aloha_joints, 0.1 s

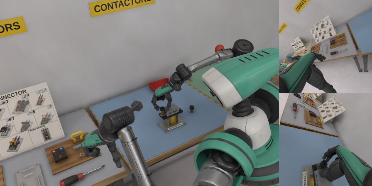R joints 146 52 -115 122 -94 57 -131, 521 -96 120, 1 0 -100, 91 41 1, 33, tips 15 23 124, 24 71 125, 6 70 125, -10 40 66, -21 39 59. L joints -54 86 125 108 97 -105 15, 391 444 300, 0 0 -100, -100 0 0, 96, tips 15 12 123, 23 -106 124, 6 -106 125, -10 -40 66, -21 -39 60. Torso joints 119. Base. Camera -110 856 896, 54 -67 -51, -81 -58 -9
[-0.935, 1.493, 2.176, 1.891, 1.689, -1.840, 0.267, 1.00, 0.015, 0.012, 0.123, 0.023, -0.106, 0.124, 0.006, -0.106, 0.125, -0.010, -0.040, 0.066, -0.021, -0.039, 0.060, 2.553, 0.902, -2.000, 2.126, -1.646, 0.995, -2.286, 0.34, 0.015, 0.023, 0.124, 0.024, 0.071, 0.125, 0.006, 0.070, 0.125, -0.010, 0.040, 0.066, -0.021, 0.039, 0.059, 0.119, 0.000, 0.000, 0.000]

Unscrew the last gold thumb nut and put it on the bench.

[-0.933, 1.496, 2.178, 1.888, 1.689, -1.843, 0.267, 1.00, 0.015, 0.012, 0.123, 0.023, -0.106, 0.124, 0.006, -0.106, 0.125, -0.009, -0.040, 0.067, -0.021, -0.039, 0.060, 2.573, 0.754, -1.980, 2.131, -1.761, 1.271, -1.682, 0.34, 0.014, 0.023, 0.124, 0.024, 0.071, 0.125, 0.006, 0.070, 0.125, -0.010, 0.040, 0.066, -0.021, 0.039, 0.060, 0.118, 0.000, 0.000, 0.000]
